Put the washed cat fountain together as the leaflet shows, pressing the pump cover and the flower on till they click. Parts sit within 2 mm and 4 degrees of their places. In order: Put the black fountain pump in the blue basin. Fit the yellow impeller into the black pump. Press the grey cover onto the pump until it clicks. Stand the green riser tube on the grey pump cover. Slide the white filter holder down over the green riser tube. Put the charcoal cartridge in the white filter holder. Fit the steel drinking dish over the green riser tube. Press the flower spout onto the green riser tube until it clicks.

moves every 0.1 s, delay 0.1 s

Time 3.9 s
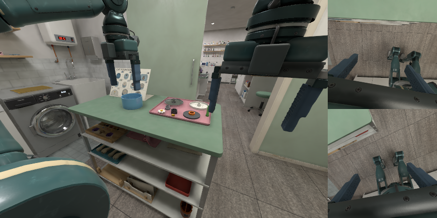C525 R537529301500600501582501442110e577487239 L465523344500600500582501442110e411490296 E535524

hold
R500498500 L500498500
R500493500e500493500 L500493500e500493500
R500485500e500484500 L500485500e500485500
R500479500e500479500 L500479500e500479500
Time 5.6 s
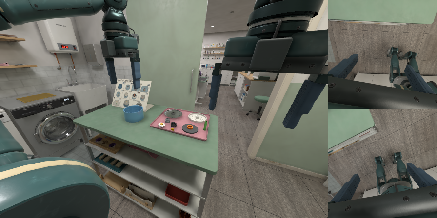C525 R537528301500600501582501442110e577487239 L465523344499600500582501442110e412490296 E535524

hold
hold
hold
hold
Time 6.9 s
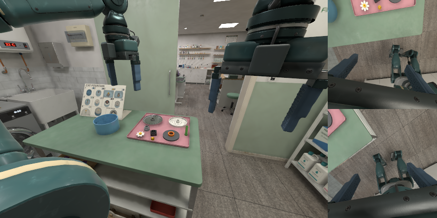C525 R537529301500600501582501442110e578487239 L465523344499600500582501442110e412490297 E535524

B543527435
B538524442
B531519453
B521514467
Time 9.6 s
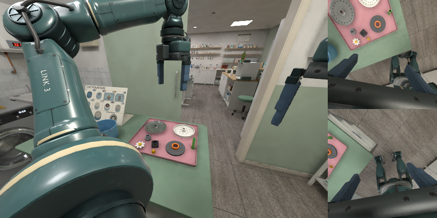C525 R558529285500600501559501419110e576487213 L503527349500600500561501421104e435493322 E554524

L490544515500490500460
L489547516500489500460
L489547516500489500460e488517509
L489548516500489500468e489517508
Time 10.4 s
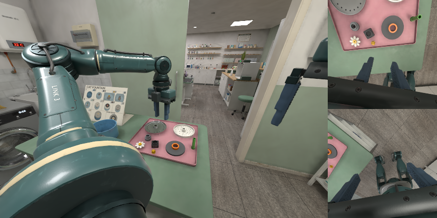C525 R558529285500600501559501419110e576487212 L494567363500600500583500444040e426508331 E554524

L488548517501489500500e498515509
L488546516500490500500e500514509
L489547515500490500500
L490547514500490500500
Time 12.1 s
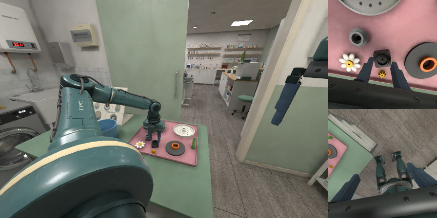C525 R558528285500600501559501419110e576487212 L485611379500600500595500470040e427526342 E554524

L500508500e503502503
L500505500
L500503500
hold
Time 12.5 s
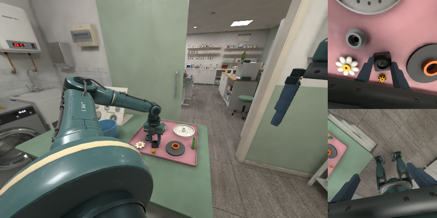C525 R558529285500600501559501419110e576487213 L485614379500600501595500470040e428527343 E554524

hold
L500502500499500500486
hold
hold
hold
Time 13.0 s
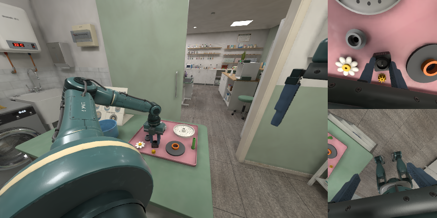C525 R558529285500600501559501419110e576487212 L485614379500600500595500470033e428528343 E554524

L500502499500500500500
L500502499500500500491
hold
hold
L499490500
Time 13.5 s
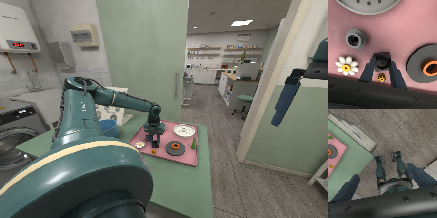C525 R558529285500600501559501419110e576487212 L485614379500600500595500470032e428527343 E554524

L496476501
L487465504500502500500
L476462507500504500500
L465469510500504501500
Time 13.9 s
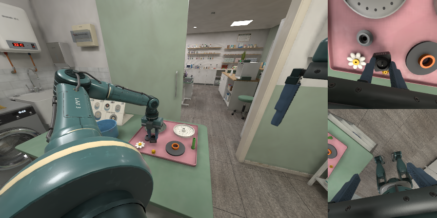C525 R558529285500600501559501419110e576487212 L479601381500600500594500467032e425519337 E554524

L457477512500505501500
L453485513500506500500
L452490513500506500500
L451492514500506501500
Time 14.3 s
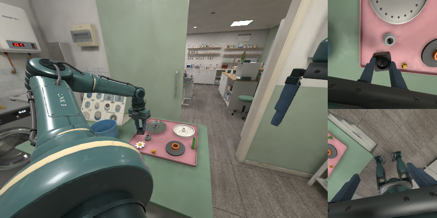C525 R558529285500600501559501419110e576487212 L460593386501600500591499459032e419514328 E554524

L450493514500506501500
L451494513500506501500
L451494513500506501500
L451494514500506501500
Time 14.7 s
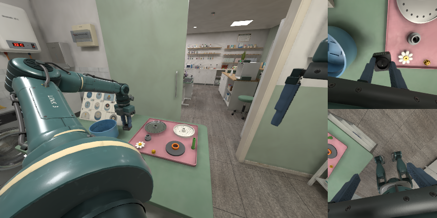C525 R558529285500600501559501419110e576487212 L438590392500600500587500451032e415515324 E554524

L451495514500506501500
L451497514500506500500
L450498514500506500500
L452501513500505501500
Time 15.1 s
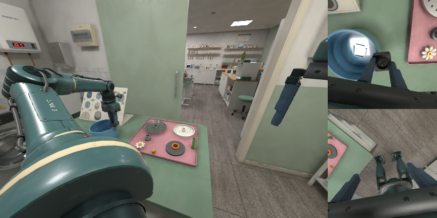C525 R558529285500600501559501419110e576487212 L417589398501600500583499444032e412520325 E554524

L456505512500505501500
L468511509500504501500
L480514505500503501500
L491509502
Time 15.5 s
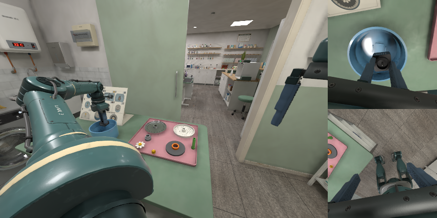C525 R558529285500600501559501419110e576487212 L402593402500600499579500439032e413526329 E554524

L498502501
hold
hold
L500501500500496500500
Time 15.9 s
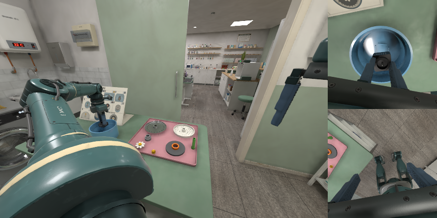C525 R558529285500600501559501419110e576487212 L401594402500600500579500439032e413527329 E554524

L500501500501492500500
L500502500501488500500
L500501500500486500500e503497502
L499502500500486500500
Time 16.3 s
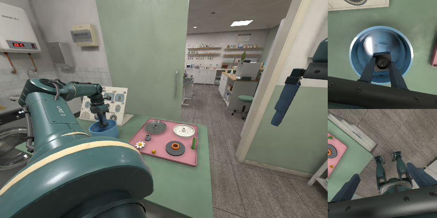C525 R558529285500600501559501419110e576487212 L402594402500600500588500453032e413526330 E554524

L499502500500486500500
L500502500500485500500
L500502500500485500500
L500502500500486500500
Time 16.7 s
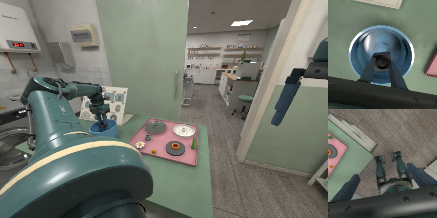C525 R558529285500600501559501419110e576487212 L401595402500600500596500473032e414526330 E554524

L499502500500486500500
L500502500500485500500
L500503500500485500500
L500503500500486500500
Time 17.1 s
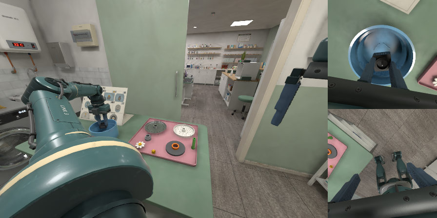C525 R558529285500600501559501419110e576487212 L401596402500600500600500495032e414526330 E554524

L500503500500486500500
L500502500500486500500
L500503500500485500500
L500503500501485500500
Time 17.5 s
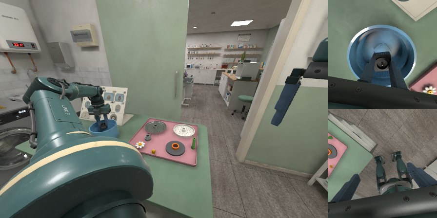C525 R558529285500600501559501419110e576487212 L401598402500600500599500517032e414526331 E554524

L500503500501486500500
L499503500500486500500e504498503
L499504500500485500500
L500504501500485500500
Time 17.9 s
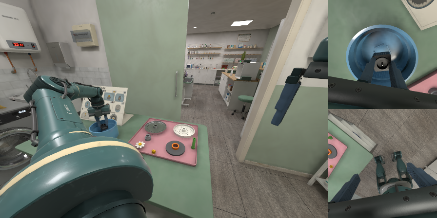C525 R558528285500600501559501419110e576487212 L401599402500600500592500539032e415525332 E554524

L500505500500486500500
L500506500500486500500
L499507500500486500500
L499510500500490500500
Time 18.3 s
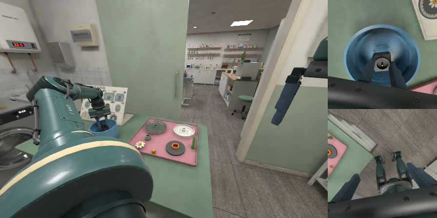C525 R558528285500600501559501419110e576487212 L401602403500600500582500558032e416526332 E554524

L500511500500494500500
L500508500
hold
hold
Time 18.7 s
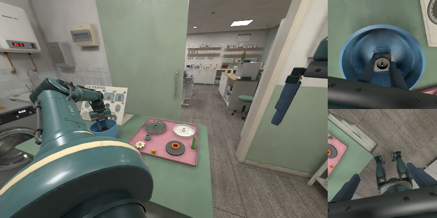C525 R558528285500600501559501419110e576487212 L401605403500600500578500562032e416527333 E554524

hold
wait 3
L501506500
L501513500
L501515500
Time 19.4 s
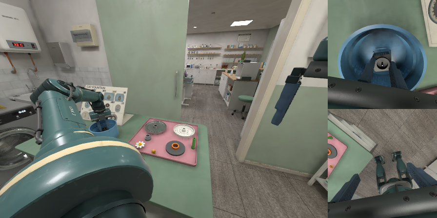C525 R558528285500600501559501419110e576487212 L401608402500600500579500562032e416529334 E554524

L499512500
L500509500
L500507500
hold
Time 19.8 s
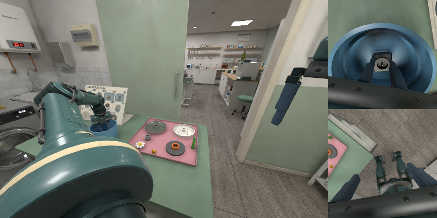C525 R558528285500600501559501419110e576487212 L401612403500600500579500562032e416531335 E554524

L501501499
hold
hold
L501500499500500500510
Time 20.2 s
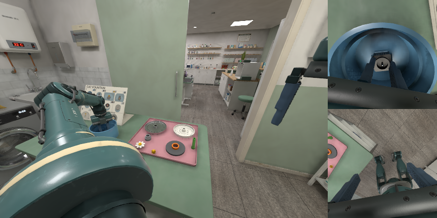C525 R558528285500600501559501419110e576487212 L401612403500600500579500562032e416530334 E554524

hold
L500500500
hold
L500500500
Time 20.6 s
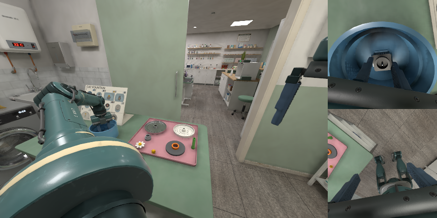C525 R558528285500600501559501419110e576487212 L401612402500600500579500562042e416530334 E554524

hold
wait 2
L500486500
L501472500
L505460498500502500500
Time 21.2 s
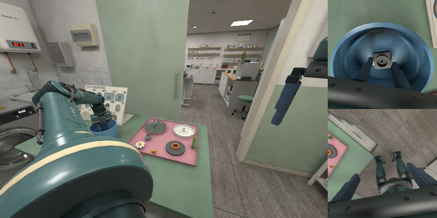C525 R558528285500600501559501419110e576487212 L401606402500600500579500562042e416528333 E554524

L511456495500505500500
L521461490500509500500e500470485
L532472486499514499490
L538485484499517499500
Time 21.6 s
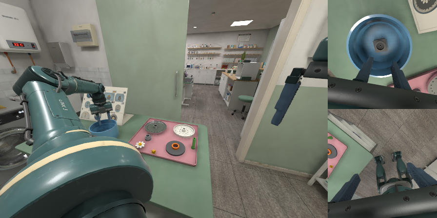C525 R558529285500600501559501419110e576487212 L410590398500600500586500551040e416516327 E554524

L540497484500517500500
L540503483500517500500
L540505483500517499500
L540507483500518499500e502492495
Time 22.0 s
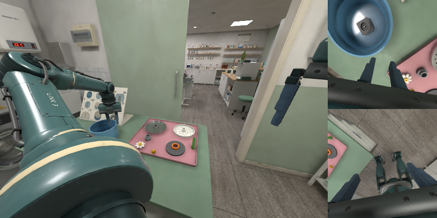C525 R558529285500600501559501419110e576487212 L427590391500600500596500526032e415510322 E554524

L540510482500518499500
L540511482499518500500
L540512483499517500500
L540513482500517499500
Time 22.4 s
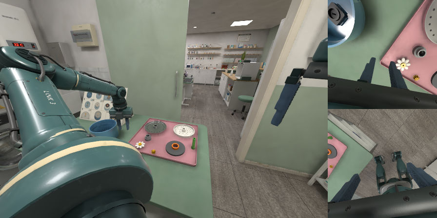C525 R558529285500600501559501419110e576487212 L445595383499600500600501499032e417509322 E554524

L540514482500517499500
L539514482500517500500
L540514483500517500500
L540514483500518499500
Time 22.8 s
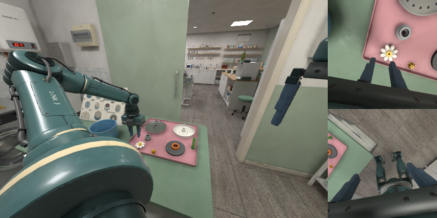C525 R558529285500600501559501419110e576487212 L462601375499600500596501473032e419511326 E554524

L539516482499518499500e510511518
L539518483499517500500
L537519484500515500500
L527519488500511499500
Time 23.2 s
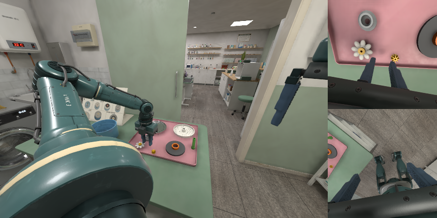C525 R558529285500600501559501419110e576487212 L479609368499600500587501450032e423518335 E554524

L517518492500508499500
L508511496
hold
hold
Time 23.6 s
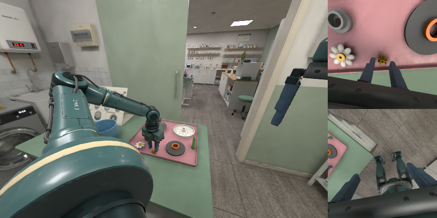C525 R558529285500600501559501419110e576487212 L484614366500600500583500444032e424523338 E554524

hold
hold
L500504500
L500508500
L500507500
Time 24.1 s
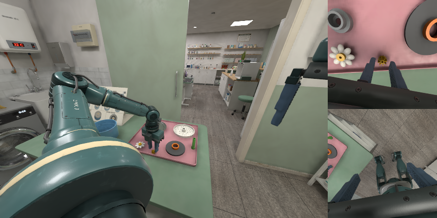C525 R558529285500600501559501419110e576487212 L484615366500600500583500444032e424524339 E554524

L500503501
hold
L500500500
L500500500500500500478
hold
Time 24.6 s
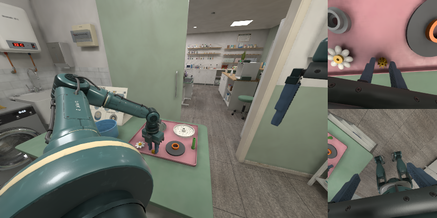C525 R558529285500600501559501419110e576487212 L484616366500600500583500444032e424524339 E554524

hold
hold
hold
hold
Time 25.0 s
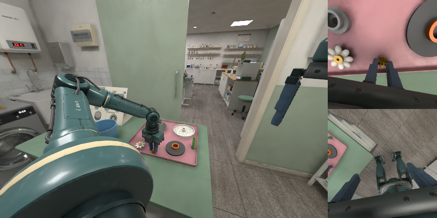C525 R558529285500600501559501419110e576487212 L484616366500600500583500444020e424524339 E554524

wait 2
L498487500
L495474502
L483468508500498500500
L469470514500497500500
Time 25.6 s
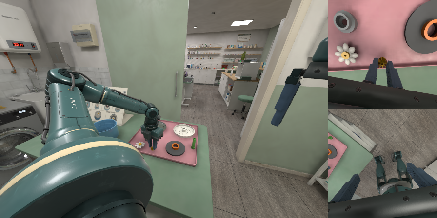C525 R558529285500600501559501419110e576487212 L480607367500600500584500445020e422518334 E554524

L460476518500496500500
L455482520500496501500
L453487521500495501500
L453490521500495501500
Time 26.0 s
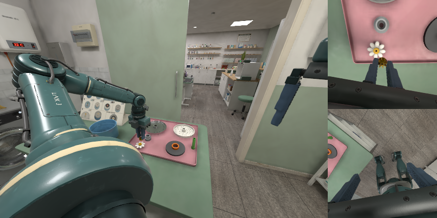C525 R558529285500600501559501419110e576487212 L462598376500600500587500451020e417511325 E554524

L451491521500495501500
L452491521500496500500
L453491521500496500500
L453492521500495501500
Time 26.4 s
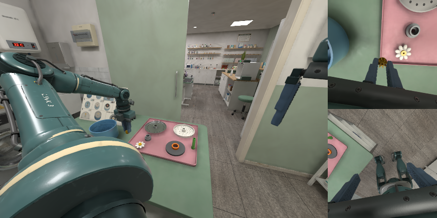C525 R558529285500600501559501419110e576487212 L441594385501600500590499457020e414512321 E554524

L453494521500495501500
L453494521500495501500
L452495522501495501500
L453498521501496501500
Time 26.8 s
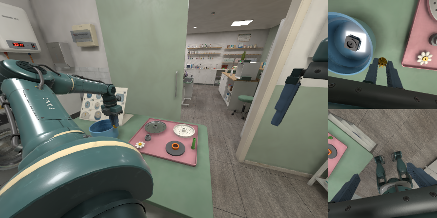C525 R558529285500600501559501419110e576487212 L420592394500600500593500464020e412517323 E554524

L454503520500496501500
L458508519500496501500
L470514514500497500500
L483517508500498500500
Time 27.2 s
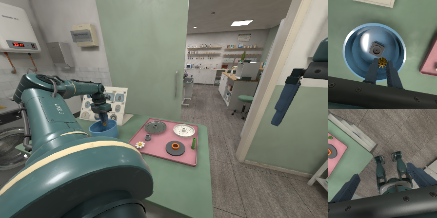C525 R558529285500600501559501419110e576487212 L402595402501600500595499469020e413526329 E554524

L494511503
L499504501
hold
hold
hold
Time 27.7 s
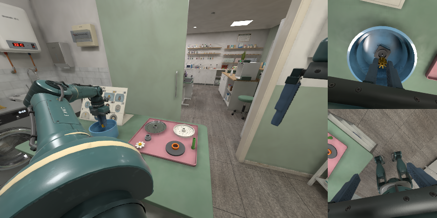C525 R558529285500600501559501419110e576487212 L401598403500600500595500469020e413528331 E554524

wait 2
L500508500
L499516500
L500521500
L500520500
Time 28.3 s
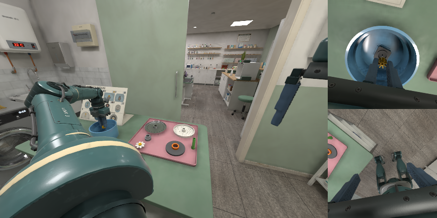C525 R558529285500600501559501419110e576487212 L401602403500600500595500469020e414530332 E554524

L500516500
L500510500
L500505500
hold
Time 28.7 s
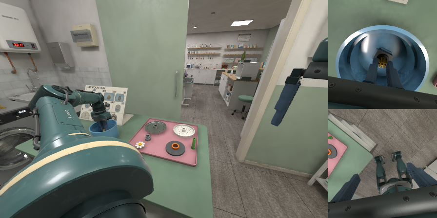C525 R558529285500600501559501419110e576487212 L401608403500600500595500469020e414532332 E554524

hold
L500507500
L500511500
L500515500
L501518500
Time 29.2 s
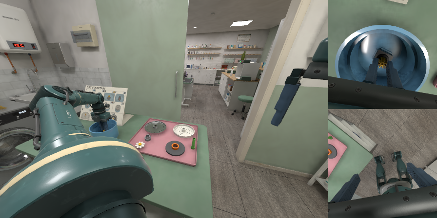C525 R558529285500600501559501419110e576487213 L400609403500600501595500470020e413533333 E554524

L500518500
L500517500
L500516500
hold
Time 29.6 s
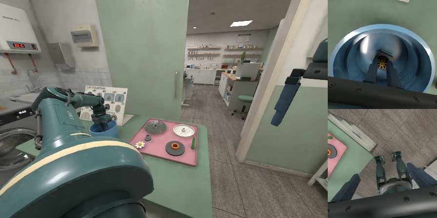C525 R558529285500600501559501419110e575487213 L400611404501600501595500470020e413534334 E554524

hold
L501515500
L500512500
L500508500499501501500
L500504500
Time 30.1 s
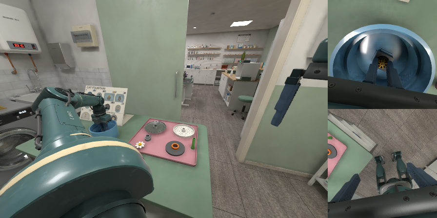C525 R558529285500600501559501419110e576487213 L400611403501600501595500470020e413533333 E554524

L500501500
L500500500
hold
hold
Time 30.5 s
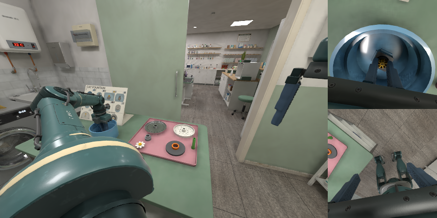C525 R558529285500600501559501419110e576487212 L401611403500600500595500469020e414533333 E554524

L500500500500500500510
L500500500500500500504
hold
hold
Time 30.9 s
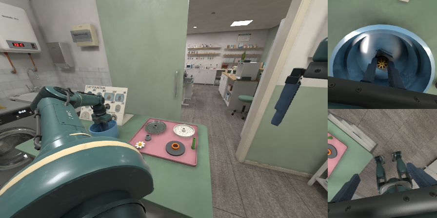C525 R558529285500600501559501419110e576487212 L401611403500600500595500469024e414533333 E554524

L500499500500500500506
hold
hold
hold
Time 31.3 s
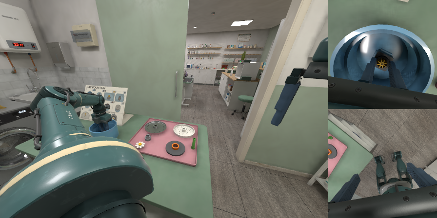C525 R558529285500600501559501419110e576487212 L401611403500600500595500469030e414533333 E554524

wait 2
L501488500e501493500
L502474500e501486496
L508462498
L518459497500500500505
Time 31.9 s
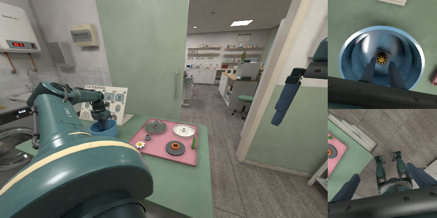C525 R558528285500600501559501419110e576487212 L402601402500600500595500469030e414527331 E554524

L531468495
L543482494
L549495493
L550503493
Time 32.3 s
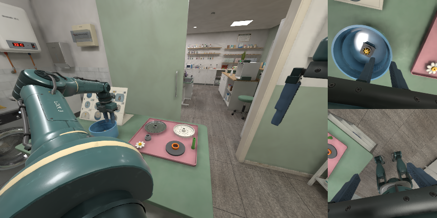C525 R558528285500600501559501419110e576487212 L419591400499600500595501469035e414520327 E554524

L551508492
L551510493e508496506
L551513492
L549515492
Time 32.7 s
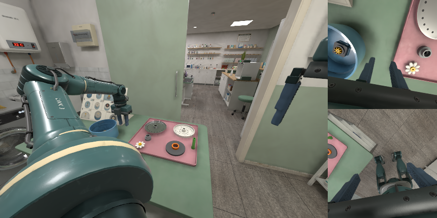C525 R558528285500600501559501419110e576487212 L441595397499600500595501469035e417518330 E554524

L550516493
L548517493
L546519493
L542521494500499499500
